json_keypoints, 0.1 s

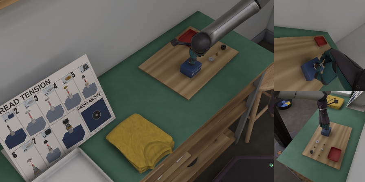R 547 16 78, 0 0 -100, 57 -82 0, 5, tips 17 31 106, 18 58 108, 6 43 74, -10 40 66, -22 39 59. Base. Camera -57 991 1186, 45 -46 -76, -72 -69 0
{"arm": {"points": [546.8, 16.0, 197.8, 540.0, 26.4, 77.8, 554.0, 6.0, 77.8], "thumb": [17.5, 31.1, 106.4], "index": [18.5, 58.5, 107.9], "middle": [6.3, 43.3, 74.1], "ring": [-9.8, 40.0, 65.7], "little": [-21.5, 39.2, 59.4]}, "base": [0.0, 0.0, 0.000]}

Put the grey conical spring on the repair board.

{"arm": {"points": [546.4, 16.3, 198.2, 540.8, 24.6, 78.2, 552.2, 8.2, 78.2], "thumb": [18.5, 36.3, 103.7], "index": [19.6, 53.7, 104.7], "middle": [6.3, 43.3, 71.3], "ring": [-9.8, 40.0, 62.9], "little": [-20.7, 39.2, 56.6]}, "base": [0.1, 0.1, 0.000]}
